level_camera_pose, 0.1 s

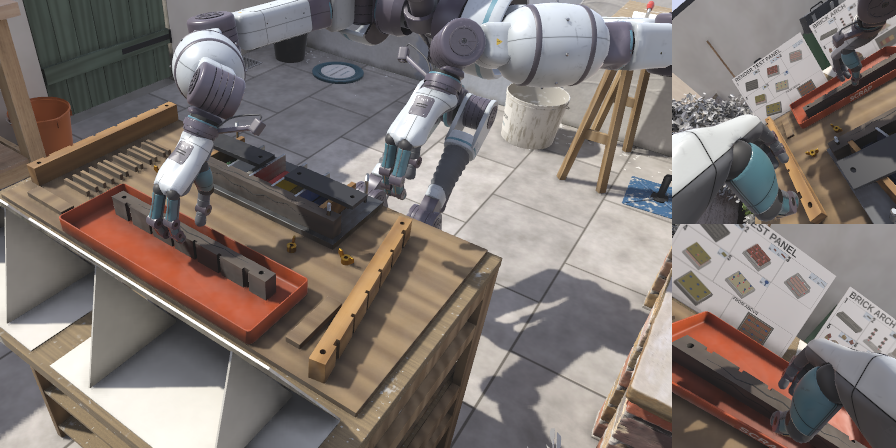R -247 672 880, 0 100 -1, -58 -1 -81, 37, tips 22 29 153, 30 87 155, 6 87 155. L 147 581 924, -1 100 0, 51 0 86, 48, tips 21 -23 153, 30 -91 155, 6 -92 155. Base. Camera 1571, 3 60 80, 100 -4 0
R438668470500600499442499419037t500500500i500500500m500500500 L537645481499600500551500586048t500500500i500500500m500500500 B500500500

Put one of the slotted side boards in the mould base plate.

R438658473500600499442499419047t500494500i500506500m500505500 L535647477500600500537500593035t501494499i500504500m500502500
